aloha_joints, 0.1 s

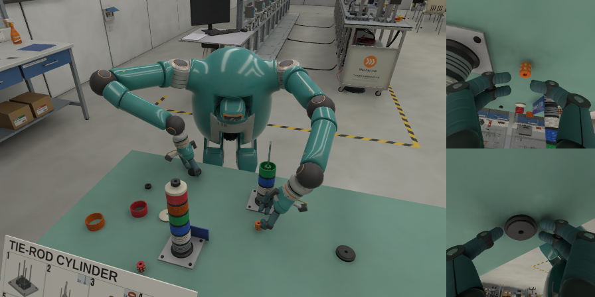R joints 105 76 -99 131 -88 54 43, 343 -161 12, -14 23 -96, -86 -50 0, 56, tips 0 -36 136, 12 37 138, -12 37 138. L joints 108 38 -96 41 -41 74 7, 634 86 45, -17 -48 -86, 98 -17 -9, 27, tips 0 23 129, 12 -22 131, -12 -22 131. Torso joints 408. Base. Camera 1316 -42 746, -84 0 -54, 0 100 1
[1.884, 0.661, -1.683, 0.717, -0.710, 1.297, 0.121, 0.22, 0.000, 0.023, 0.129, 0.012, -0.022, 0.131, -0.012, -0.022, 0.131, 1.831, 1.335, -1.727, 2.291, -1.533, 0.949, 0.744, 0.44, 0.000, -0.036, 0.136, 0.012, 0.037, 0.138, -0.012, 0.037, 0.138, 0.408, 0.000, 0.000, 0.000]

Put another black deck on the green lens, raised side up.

[1.883, 0.656, -1.683, 0.706, -0.710, 1.302, 0.117, 0.22, 0.000, 0.022, 0.129, 0.012, -0.022, 0.131, -0.012, -0.022, 0.131, 1.815, 1.325, -1.733, 2.282, -1.552, 0.938, 0.747, 0.41, 0.000, -0.034, 0.136, 0.012, 0.033, 0.136, -0.012, 0.033, 0.136, 0.407, 0.000, 0.000, 0.000]
